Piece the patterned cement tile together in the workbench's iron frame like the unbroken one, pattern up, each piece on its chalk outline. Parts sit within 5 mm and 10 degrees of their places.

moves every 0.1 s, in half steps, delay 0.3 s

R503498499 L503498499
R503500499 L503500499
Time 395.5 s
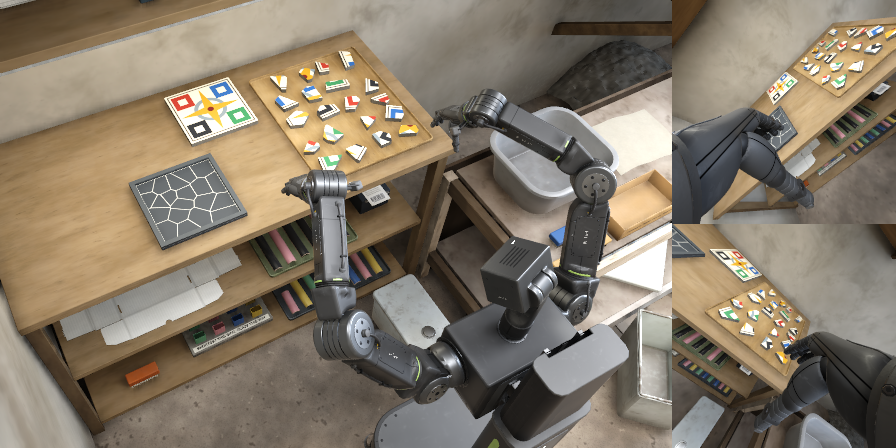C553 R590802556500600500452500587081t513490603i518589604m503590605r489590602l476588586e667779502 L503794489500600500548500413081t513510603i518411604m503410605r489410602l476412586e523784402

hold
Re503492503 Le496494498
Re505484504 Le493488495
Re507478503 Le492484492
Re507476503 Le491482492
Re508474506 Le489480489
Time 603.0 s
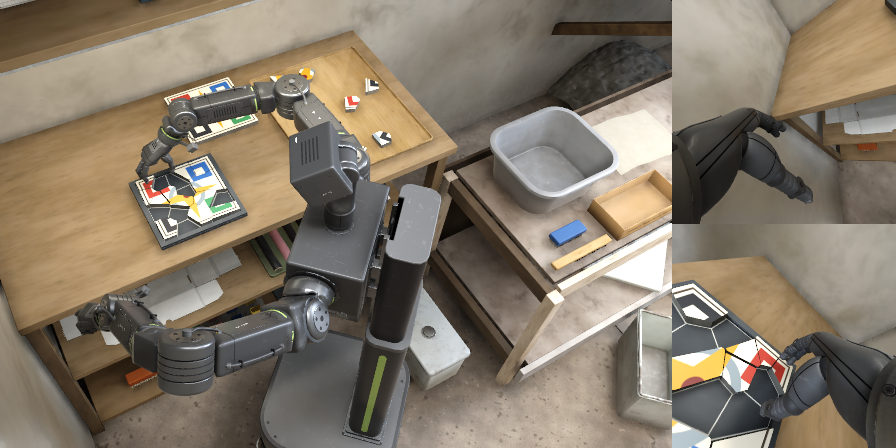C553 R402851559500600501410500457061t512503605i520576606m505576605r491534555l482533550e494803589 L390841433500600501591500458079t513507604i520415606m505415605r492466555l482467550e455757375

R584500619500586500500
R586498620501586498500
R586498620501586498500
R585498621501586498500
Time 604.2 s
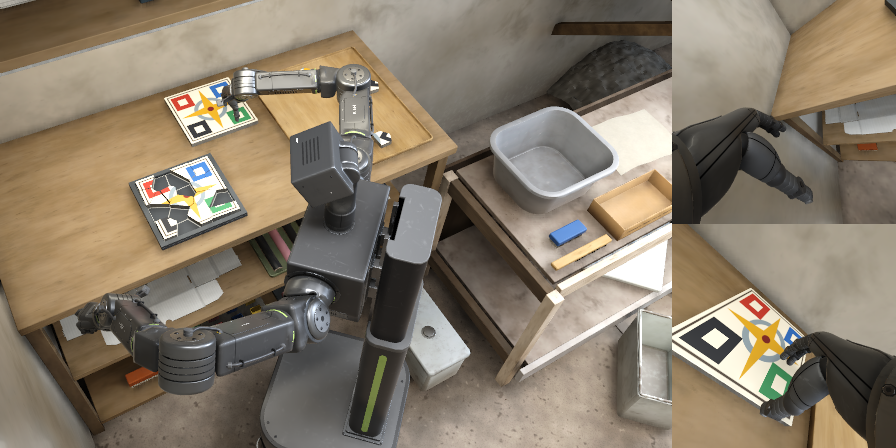C553 R446851624500600500459500591061t512503605i520576606m505576605r491534555l482533550e533801598 L390841433500600501591500458079t513507604i520415606m505415605r492466555l482467550e455758376

R575504604501576498500e459472500
R579506610503580499500e442474499
R576514607503576499500
R567516596503570499500
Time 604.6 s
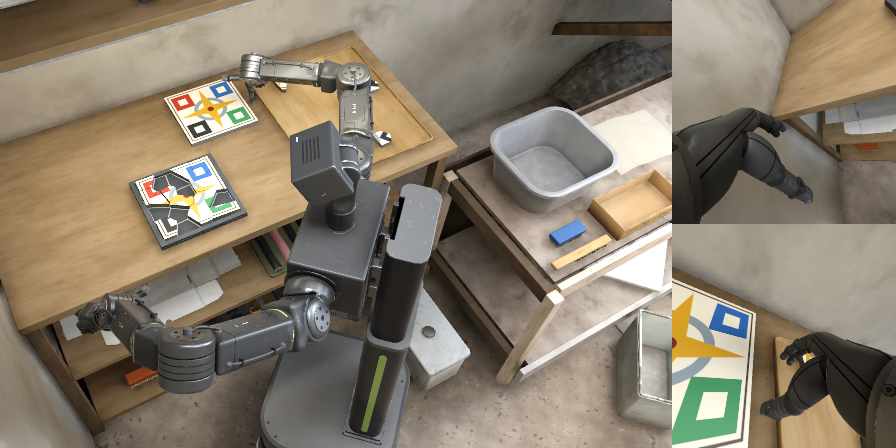C553 R460852644500600499507501600061t512503605i520576606m505576605r491534555l482533550e532799598 L390841433500600501591500458079t513507604i520415606m505415605r492466555l482467550e455757376

R554516573501554498500
R539512551501540498500
R520506528503522499500
R509502510503510499500
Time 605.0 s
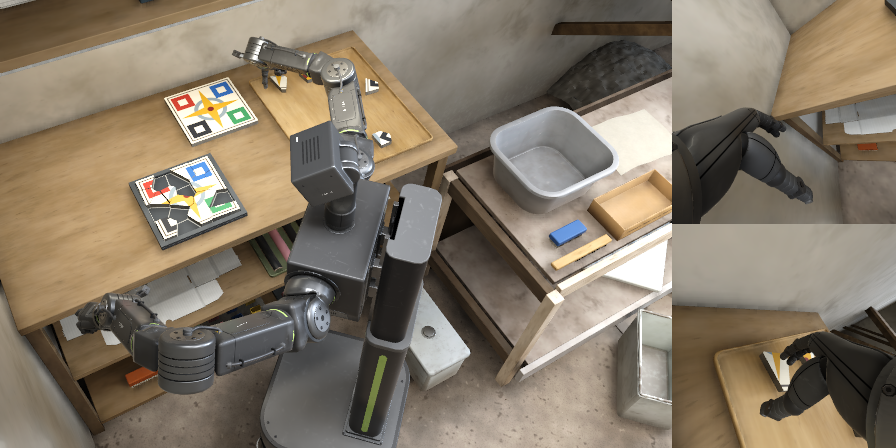C553 R474854664500600499552501585061t512503605i520576606m505576605r491534555l482533550e521797597 L390841433500600501591500458079t513507604i520415606m505415605r492466555l482467550e455757376

R502498501
hold
hold
R500510496500502500500t500503500i500498500m500497500
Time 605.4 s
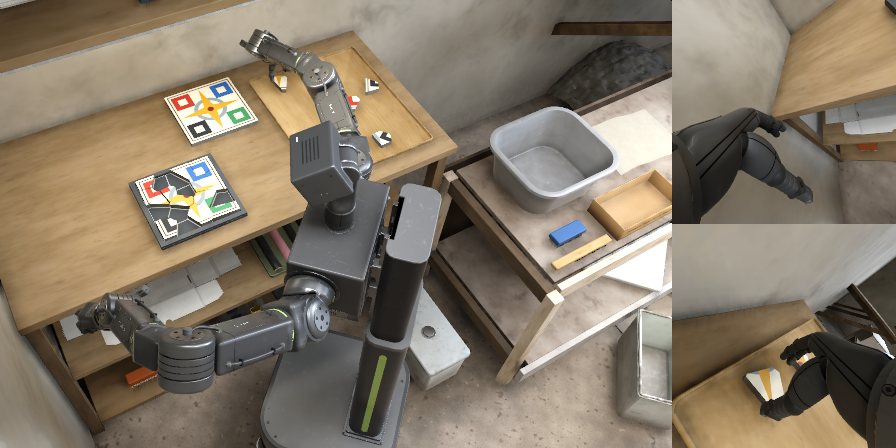C553 R478857671500600500567500575061t512503605i520576606m505576605r491534555l482533550e512799596 L390841433500600501591500458079t513507604i520415606m505415605r492466555l482467550e455757376

R500522496t500505500i500496500m500495500
R500526496499502502500m500495500
R499524497t500504500i500496500m500495500
R501516498t500504500i500496500m500495500
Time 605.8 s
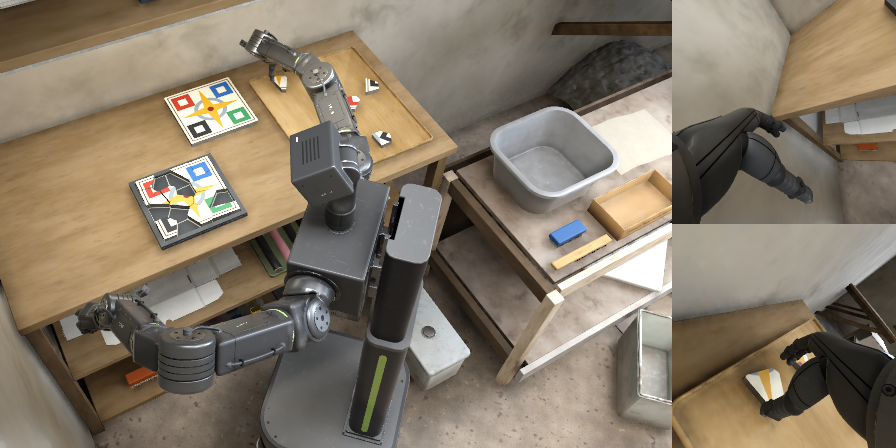C553 R479857671500600500567500574060t512503605i519576606m505576605r491534555l482533550e511799596 L390841433500600501591500458079t513507604i520415606m505415605r492466555l482467550e455757376

R502510496t500504500i500496500m500495500
Rt500504500i500496500m500495500
Rt500504500i500496500m500495500
Rt500504500i500495500m500499500
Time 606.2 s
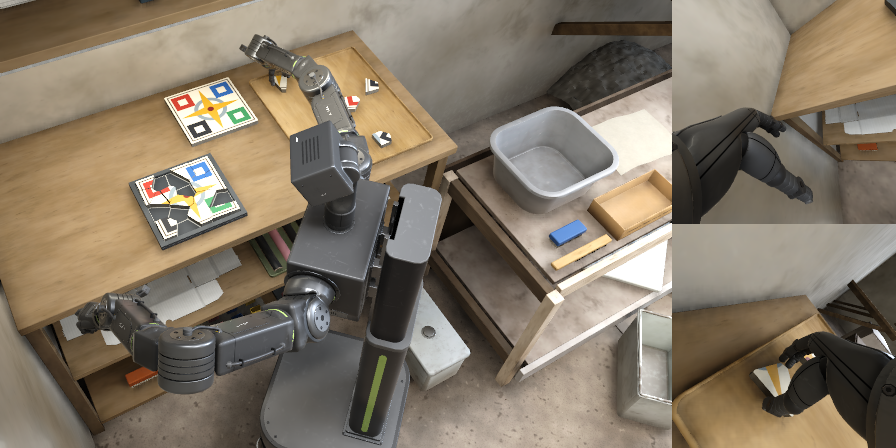C553 R478862671500600500568501574049t513508605i519571606m505569605r491534555l482533550e509802595 L390841433500600501591500458079t513507604i520415606m505415605r492466555l482467550e455757376

Rt500499500i500495500
Ri500494500
Rt500505499i500498499m500496499
Rt501513498i500497499m500494498r500500498l501500498
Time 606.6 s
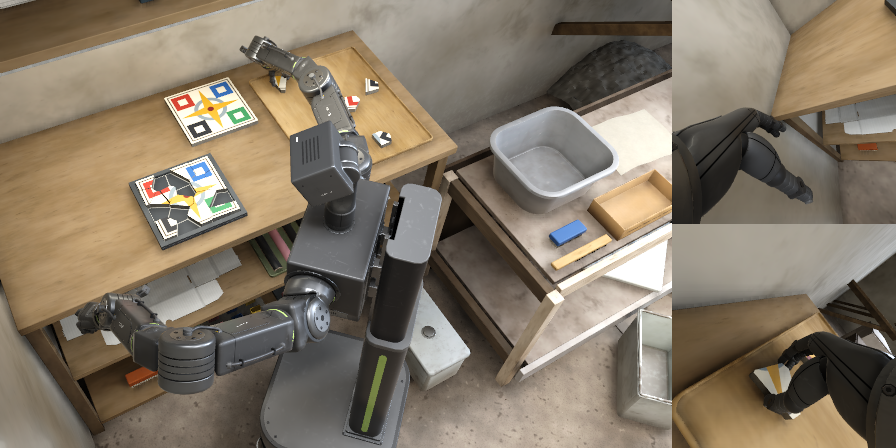C553 R478862671500600500568500574042t513511605i519566606m505566606r491534555l482533550e509802595 L390841433500600501591500458079t513507604i520415606m505415605r492466555l482467550e455757376

Rt502519497i500495499m500492498
Rt501516498r500500497
R503494499t501516498i499492499m500491498l501500498
R503486499r500500498
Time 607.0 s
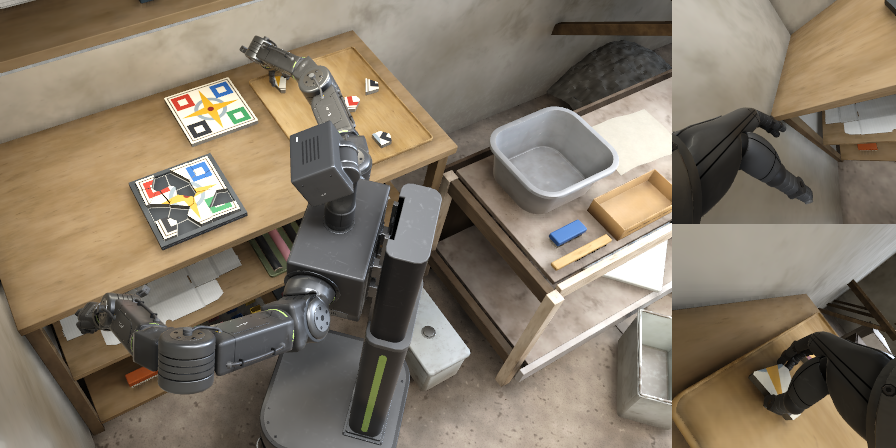C553 R478863671500600500568501574041t512511604i520564605m505565605r491534555l482533550e509802595 L390841433500600501591500458079t513507604i520415606m505415605r492466555l482467550e455757376

R502474496r500500498l500500498
R501464494500498500500
R499456491500494500500r500500498l500500498
R493458482500486500500
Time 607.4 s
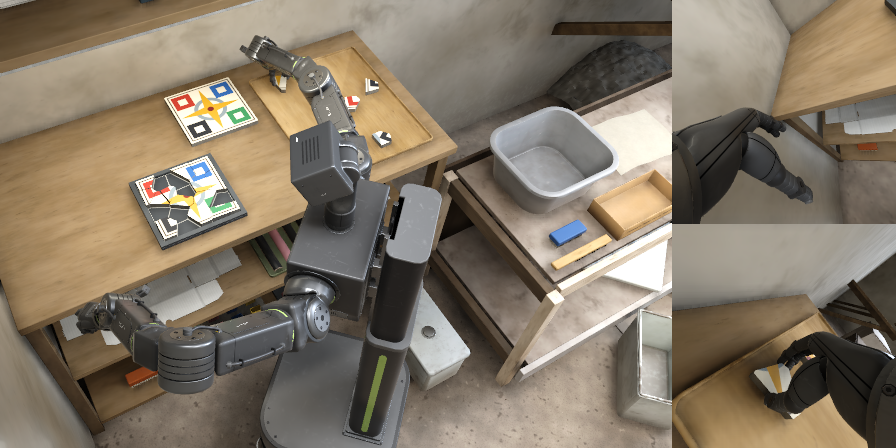C553 R478862671500600500568501574039t513512604i520564605m506564605r492534552l483533547e509802595 L390841433500600501591500458079t513507604i520415606m505415605r492466555l482467550e455757376

R483462469500474500500r500501498l500501498
R471470451500458500500
R463476434500442500500
R454486419500430500500
